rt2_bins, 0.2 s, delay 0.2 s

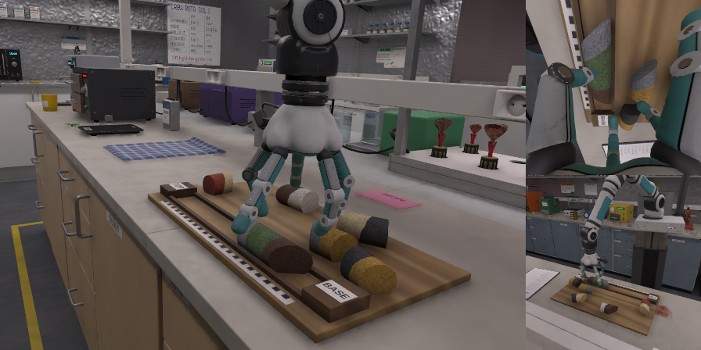R 546 -286 83, 0 0 -100, 44 -90 0, 83, tips 0 -50 146, 112 -36 130, 29 40 146, -29 40 146, -112 -37 130. Camera 138 -648 275, 66 70 -25, 73 -68 4

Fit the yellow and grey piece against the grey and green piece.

0 135 126 128 128 129 58 121 128 128 128 128 128 128 128 128 128 128 128 128 128 128 128
